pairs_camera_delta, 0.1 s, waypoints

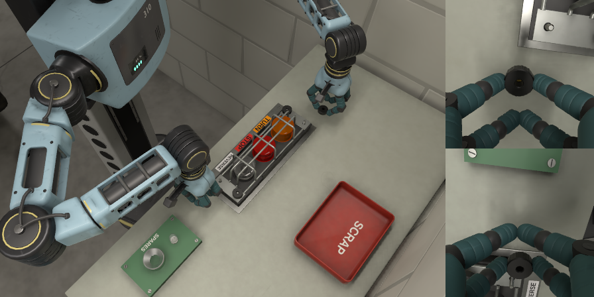R -57 108 932, 5 50 87, -82 -47 32, 0, tips 19 -9 128, 19 5 126, -19 18 131, -19 -18 131. L 275 -119 1042, 5 49 87, -82 -48 31, 20, tips 19 17 130, 19 -19 131, -19 -6 128, -19 6 128. Base. Camera 927, -5 -50 -87

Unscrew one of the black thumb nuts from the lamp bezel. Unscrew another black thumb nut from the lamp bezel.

R: position x=-15 y=+32 z=+24 rotation rx=+0.1 ry=+0.6 rz=+1.8 thumb thumb_x=+0 thumb_y=+0 thumb_z=+0 index index_x=+0 index_y=+0 index_z=+0 middle middle_x=+0 middle_y=-14 middle_z=-5 ring ring_x=+0 ring_y=+14 ring_z=-6 | L: position x=+23 y=+9 z=+35 rotation rx=+0.1 ry=+1.2 rz=+1.4 grip=-14 thumb thumb_x=+0 thumb_y=-9 thumb_z=-3 index index_x=+0 index_y=+14 index_z=-5 middle middle_x=+0 middle_y=+6 middle_z=-3 ring ring_x=+0 ring_y=-6 ring_z=-3 | base forward=+0 left=+0 turn_left=+0.0
